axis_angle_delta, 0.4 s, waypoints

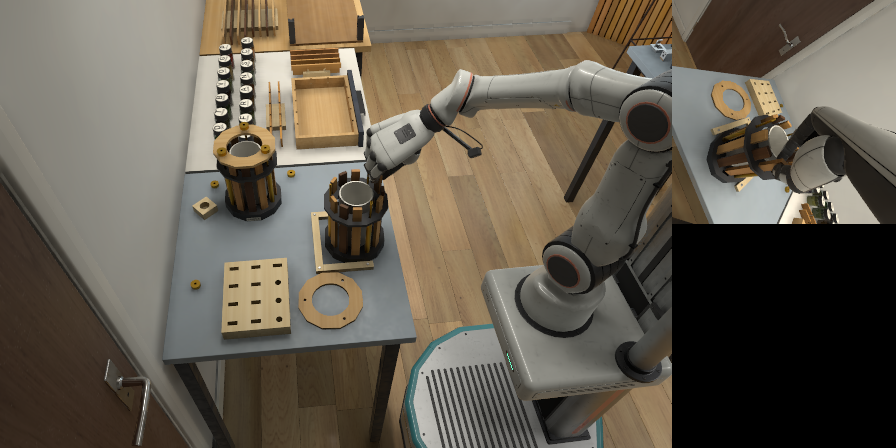R 405 -340 1041, 20 -33 -92, 91 40 6, 0, tips 22 54 176, 23 79 178, 9 64 89, -14 61 80, -31 59 72. Base. Camera 618 544 1950, -8 -63 -77, -99 12 0

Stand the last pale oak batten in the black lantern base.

position: 0.1 0.1 -0.4; rotation: -0.99 -0.11 0.04 0.1; thumb: 0.2 1.1 -0.3; index: 0.1 -1.0 -0.3; middle: 0.0 -0.1 0.0; ring: 0.0 0.0 0.0; little: 0.1 0.0 0.1
